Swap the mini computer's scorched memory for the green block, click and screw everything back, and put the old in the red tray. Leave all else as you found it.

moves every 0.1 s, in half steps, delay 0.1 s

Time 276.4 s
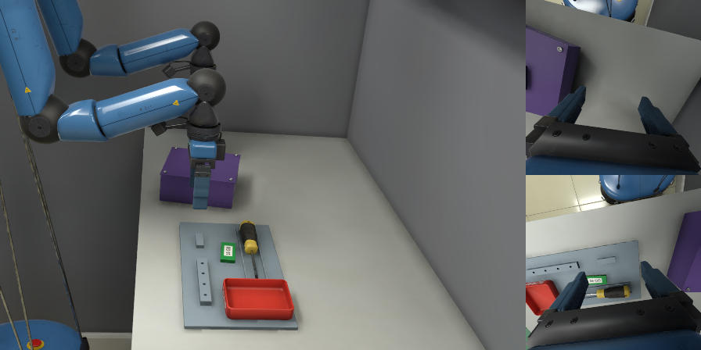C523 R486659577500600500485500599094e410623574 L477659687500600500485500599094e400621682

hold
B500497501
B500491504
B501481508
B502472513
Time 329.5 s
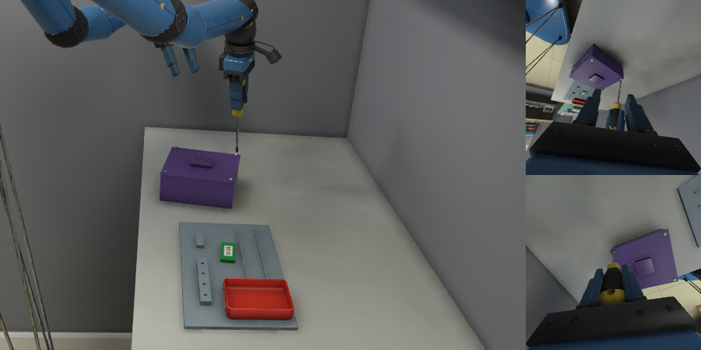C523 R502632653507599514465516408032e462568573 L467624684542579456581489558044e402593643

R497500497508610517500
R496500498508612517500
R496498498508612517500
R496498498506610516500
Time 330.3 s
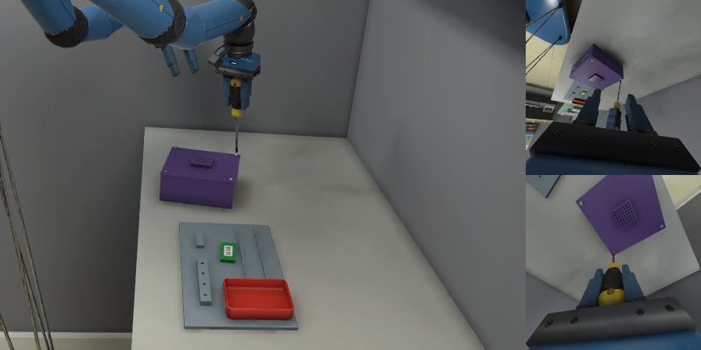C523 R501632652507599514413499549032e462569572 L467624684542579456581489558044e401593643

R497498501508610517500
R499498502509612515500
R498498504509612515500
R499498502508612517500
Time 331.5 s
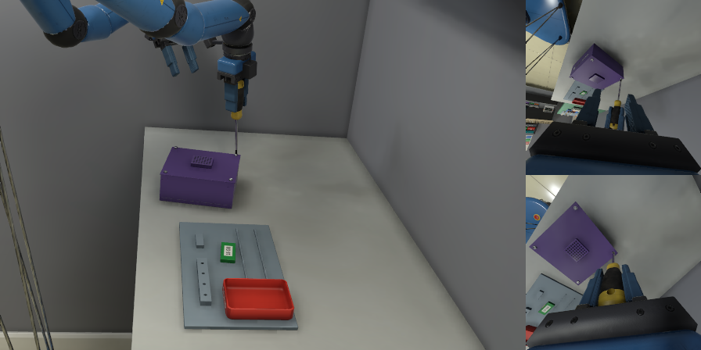C523 R501634654507599514541484590032e462566574 L467624684542579456581489558044e401593643

R501506498492384483500
R502506496492384483500
R502506496492384483500
R503506497492384483500
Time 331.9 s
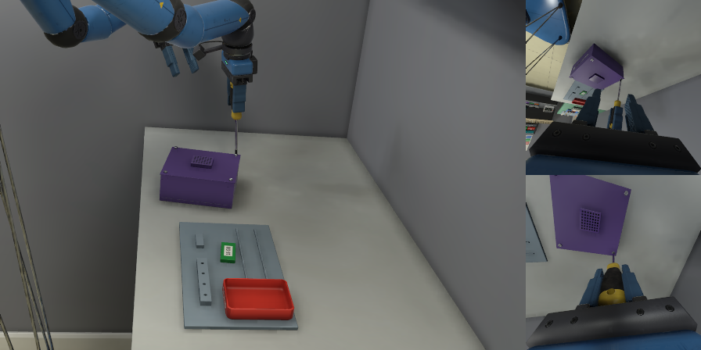C523 R501634653507599514457490590032e462567573 L467624684542579456581489558044e401593643

R503506499492384483500
R503506499492384483500
R504506500492384483500
R504506500492384483500
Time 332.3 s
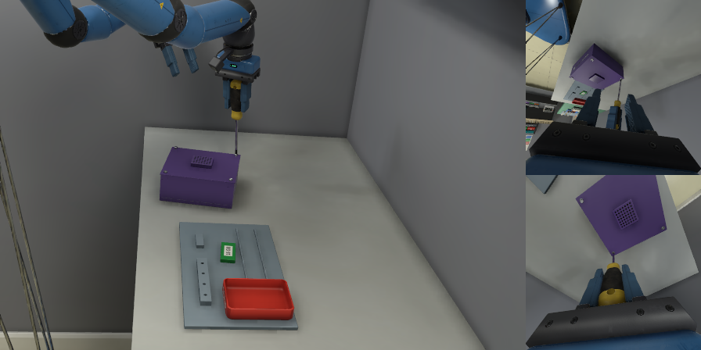C523 R501634653507599514403503525032e462567573 L467624684542579456581489558044e401593643

R504506502493384482500
R504506502493384482500
R504506502493384482500
R503506503493382482500
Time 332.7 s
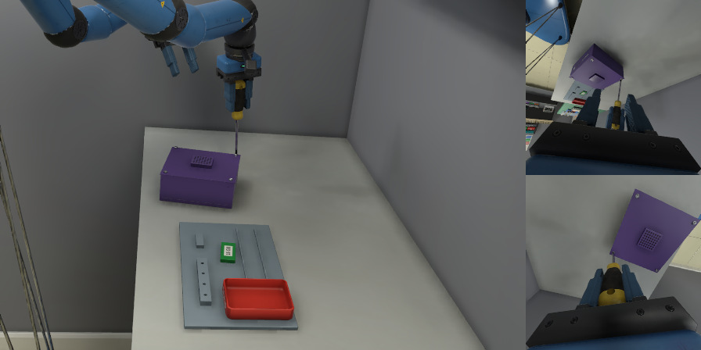C523 R502633653507599514419514443032e463566574 L467624684542579456581489558044e401593643

R503506503493384482500
R503506503493384482500
R500506504493384482500
R500506504493384482500
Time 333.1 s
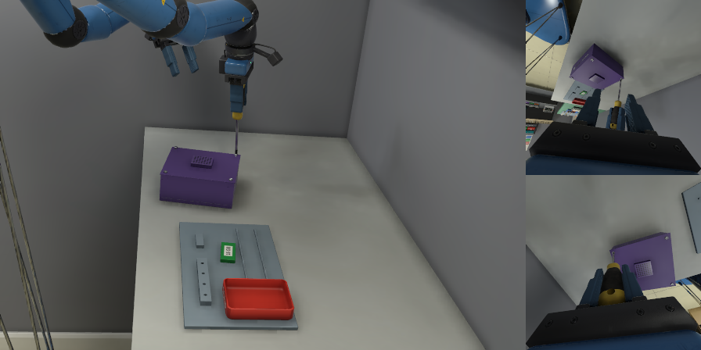C523 R502633653507599514493515401032e463565574 L467624684542579456581489558044e401593643

R500506504492384483500
R500504504492392483500
R499496502496436489500
R499488497501492498500
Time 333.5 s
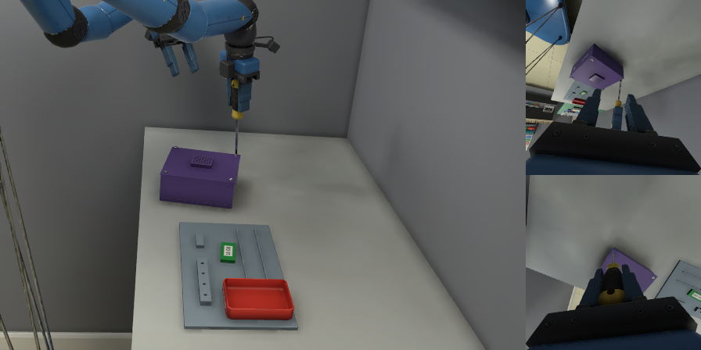C523 R502633654507599514570505429032e463563575 L467624684542579456581489558044e401593643

R502486496506550507500
R500492496508590512500
R500496496506606516500
R500500496506610516500
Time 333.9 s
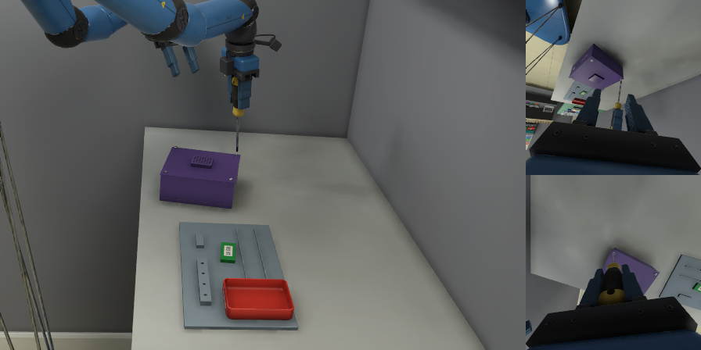C523 R503631654507599515547510412032e463567573 L467624684542579456581489558044e402593643

R500500496508612517500
R497500497508612517500
R499498497508612517500
R499498497507610514500
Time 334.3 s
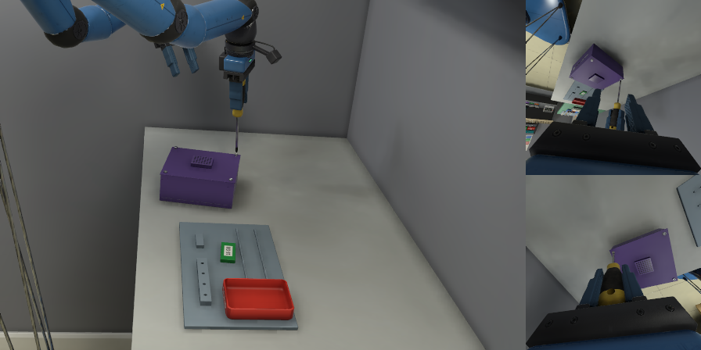C523 R502632653507599514465516408032e463568573 L467624684542579456581489558044e402593643

R497500497507610514500
R496500498508612517500
R496500498508612517500
R496498498508612517500
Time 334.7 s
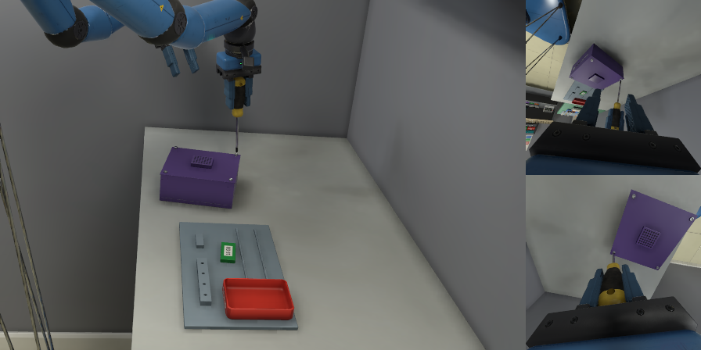C523 R502632652507599514406511467032e462568573 L467624684542579456581489558044e402593643

R496498500509612515500
R497500501509610515500
R497500501508610517500
R497498501508612517500
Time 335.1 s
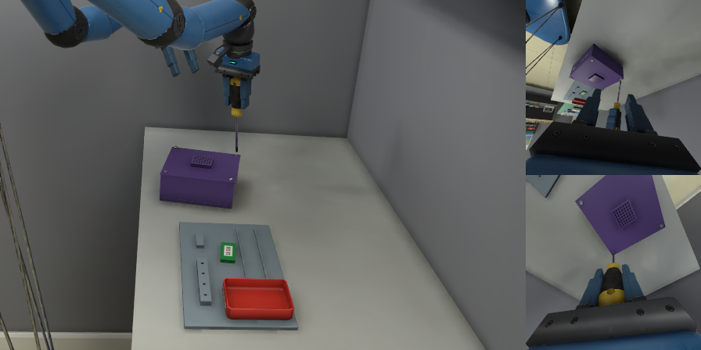C523 R501632652507599514413500548032e462569572 L467624684542579456581489558044e401593643

R497498501508612517500
R497500501508612517500
R498498504509612515500
R500498504509612515500
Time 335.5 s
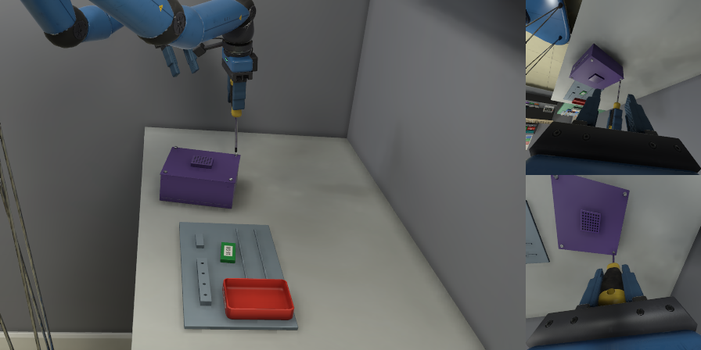C523 R501632653507599514479488597032e462568573 L467624684542579456581489558044e401593643

R501498503508610517500
R501498503507602514500
R502498501505564509500
R500498500503524503500
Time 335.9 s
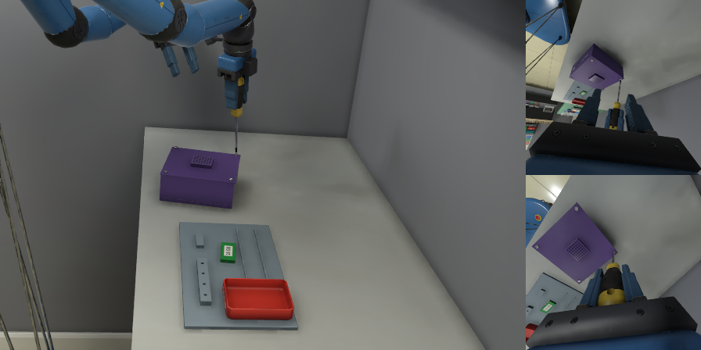C523 R501632654507599514558485580032e462567574 L467624684542579456581489558044e402593643

hold
hold
hold
hold
R500510500500506500500
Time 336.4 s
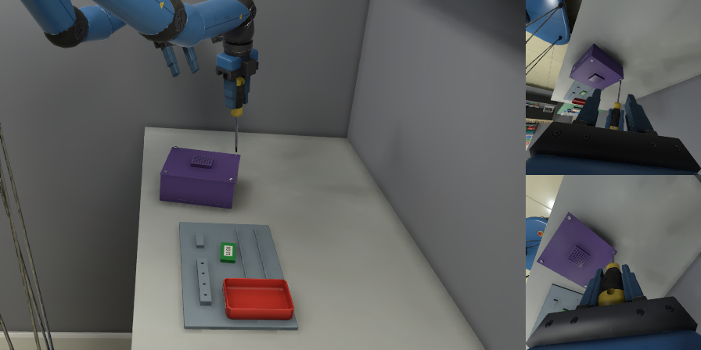C523 R501632654507599514566485573032e462567574 L467624684542579456581489558044e402593643

R501518503500502500500
R500512500498460495500
R499506497495414487500
R499506497492392483500
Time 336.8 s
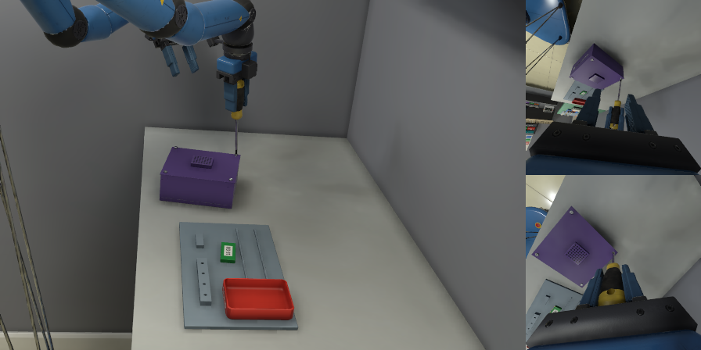C523 R501633654507599514551484585032e462565574 L467624684542579456581489558044e402593643

R501506498491386485500
R501506498491386485500
R502506496492386483500
R502506496492384483500
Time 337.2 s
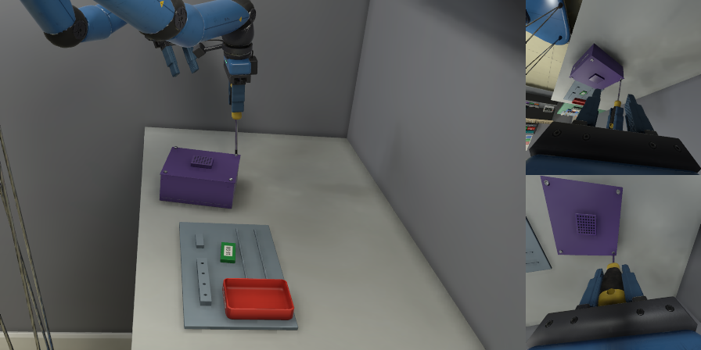C523 R501633653507599514468489594032e462566574 L467624684542579456581489558044e401593643

R503506497492386483500
R503506497492386483500
R503506499492386483500
R503506499492386483500
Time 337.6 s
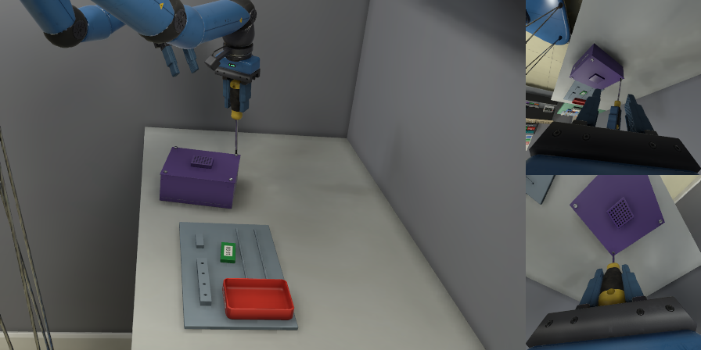C523 R501633653507599514407501537032e462567573 L467624684542579456581489558044e401593643

R504506500492386483500
R504506500492386483500
R504506502492386483500
R504506502492386483500
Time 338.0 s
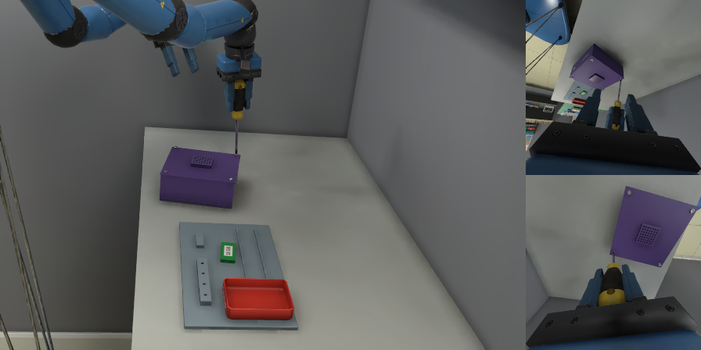C523 R502633653506599514412512454032e463567573 L467624684542579456581489558044e401593643

R504506502493386482500
R501506503493386482500
R501506503493386482500
R500506504492386483500
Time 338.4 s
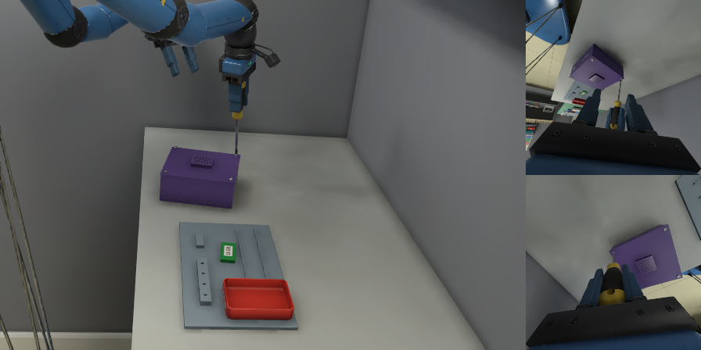C523 R502633653507599514479515404032e463566574 L467624684542579456581489558044e401593643

R500506504492386483500
R501506503492386483500
R499506502494394484500
R499506502496434489500
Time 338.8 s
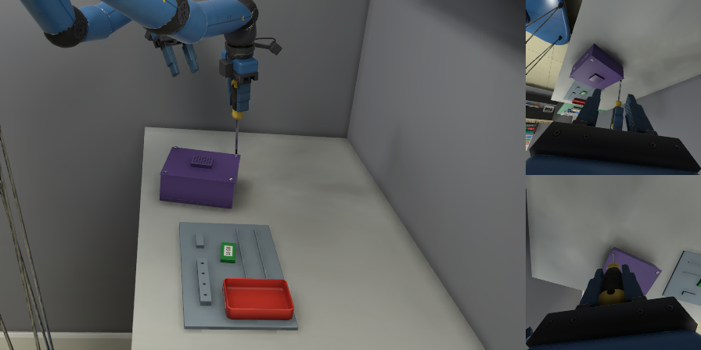C523 R502633654507599514560507420032e463564575 L467624684542579456581489558044e401593643

R500506500498476495500
R502506501
R502506501500498500500
hold
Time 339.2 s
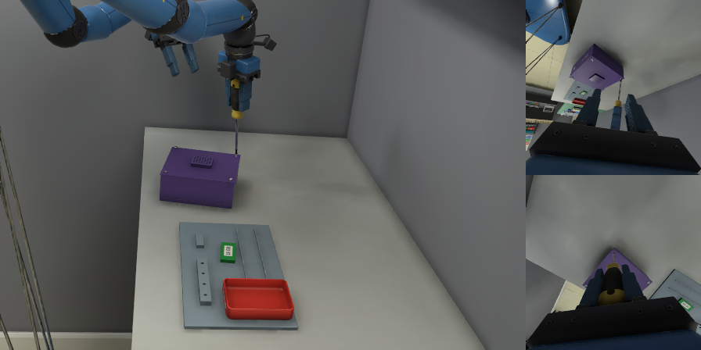C523 R502633654507599514574504433032e463564575 L467624684542579456581489558044e401593643

hold
R499492497500504500500
R500480496502514501500
R501476494503552508500
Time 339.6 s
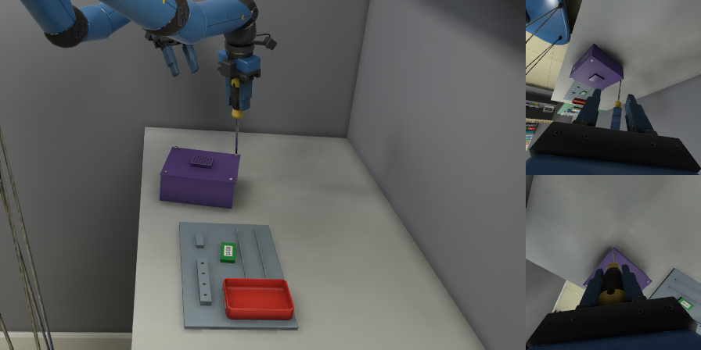C523 R502632654507599514573504432032e463565575 L467624684542579456581489558044e401593643

R501478492504592515500
R501486487504610515500
R500494485504612515500
R498500480504612515500
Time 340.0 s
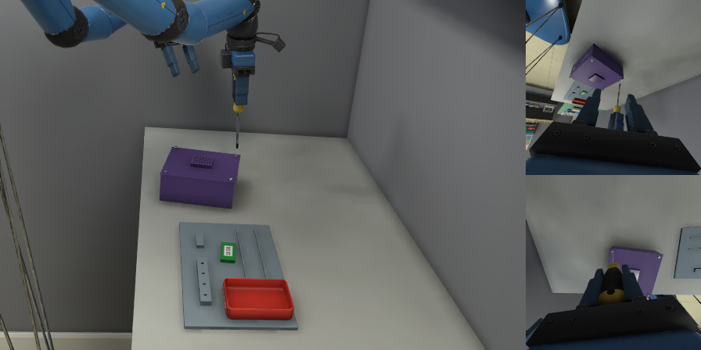C523 R503628652506599512513512401032e463567573 L467624684542579456581489558044e402593643

R499500478504614515500
R499500473503614514500
R497498471503614514500
R497498466503614512500
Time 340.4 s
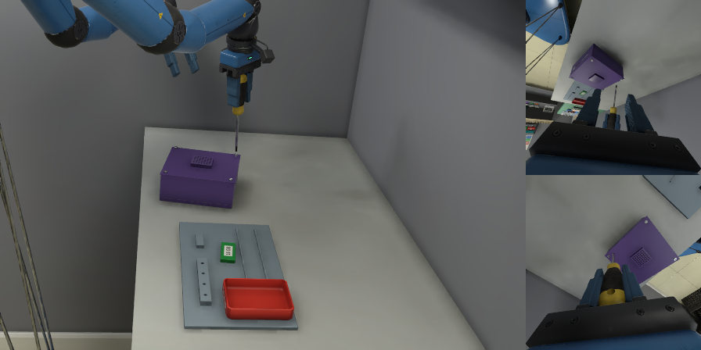C523 R502629646505599510432511427032e462572570 L467624684542579456581489558044e402593643

R497498466502614512500
R497500466502614512500
R496500463502614512500
R496498463502614512500
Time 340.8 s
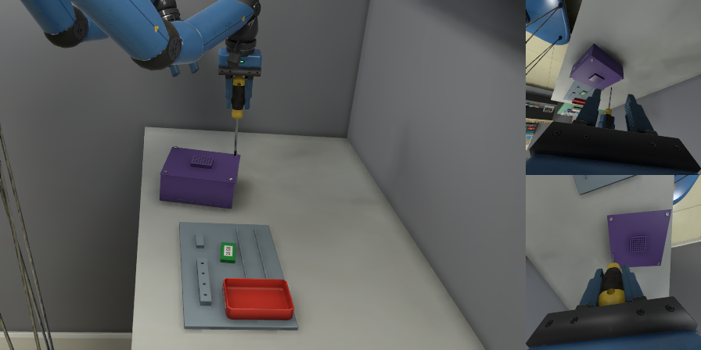C523 R502628639504600508400504505032e461578565 L467624684542579456581489558044e402593643

R495498465502614510500
R497500466500614509500
R497500466500614509500
R498498469501614507500
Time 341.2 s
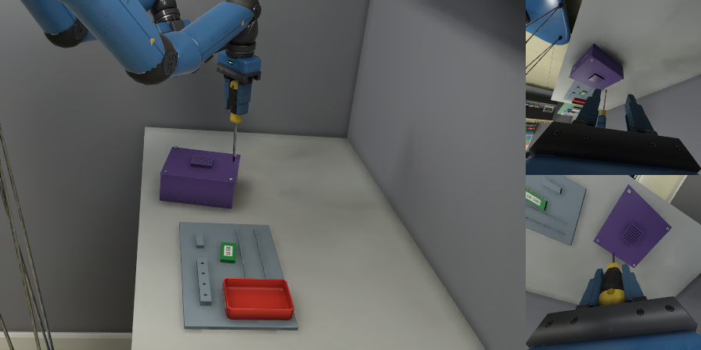C523 R501628631503600506439497579032e460584560 L467624684542579456581489558044e402593643

R497498471499614506500
R499498473499614506500
R500500474499614506500
R501500477499614506500
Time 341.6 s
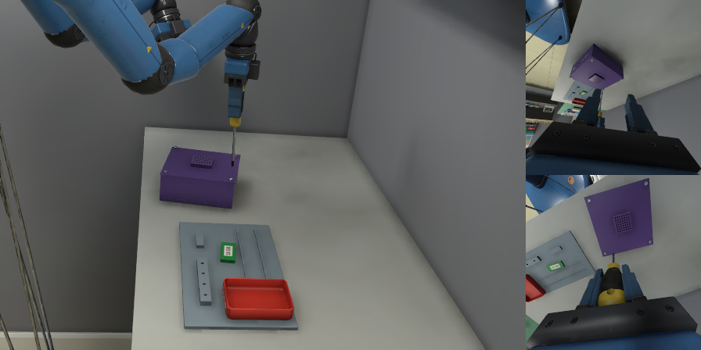C523 R501628625502600504521496598032e459587556 L467624684542579456581489558044e402593643

R502498481500614504500
R503498484498614504500
R503500488498614504500
R503500493497614503500
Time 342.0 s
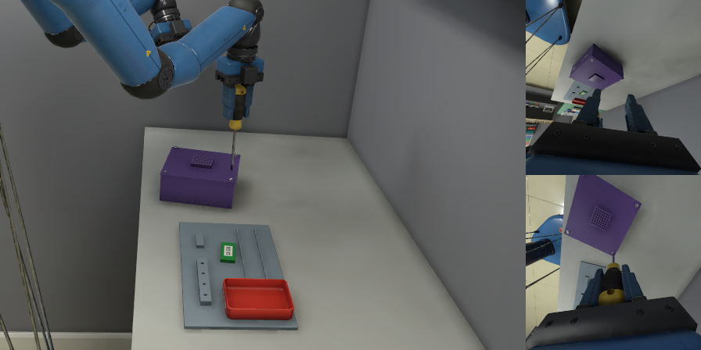C523 R502628621501600502588499547032e460589554 L467624684542579456581489558044e402593643

R503500497497608501500
R503498499500566500500
R500498500500522500500
hold
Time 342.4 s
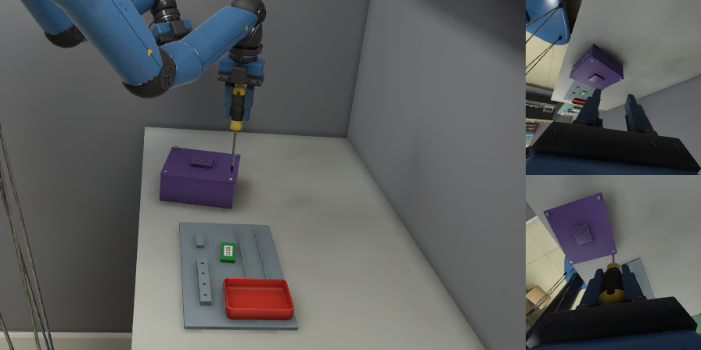C523 R502628620500600500599500487032e460588555 L467624684542579456581489558044e401593643

R500498500500500500500
hold
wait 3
R500512500
R500524500
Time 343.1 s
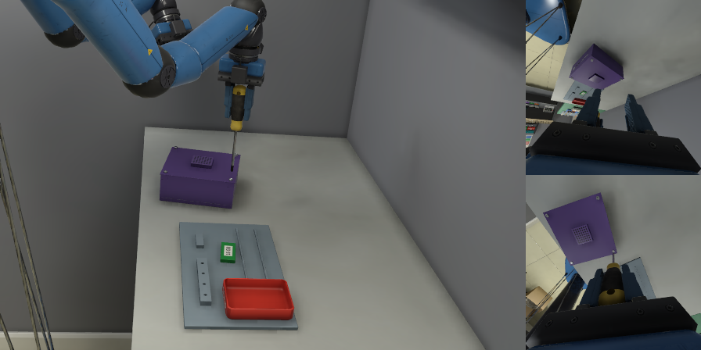C523 R502629621500600500599500486032e460588555 L467624684542579456581489558044e401593643

R501528498
R500522500500492500500
R498514499500452500500
R496506498500414500500
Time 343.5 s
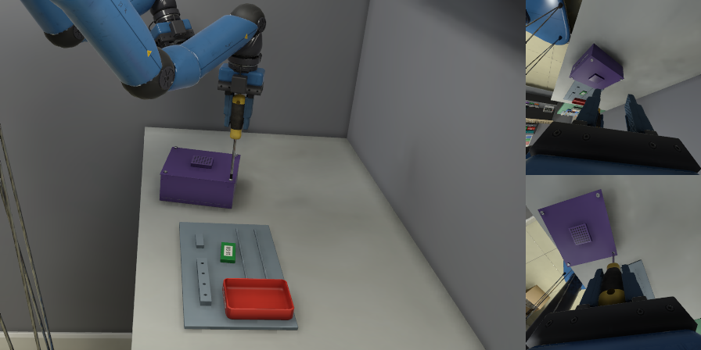C523 R502634621500600500600500494032e460589554 L467624684542579456581489558044e401593643

R498506499500434500500
hold
hold
hold
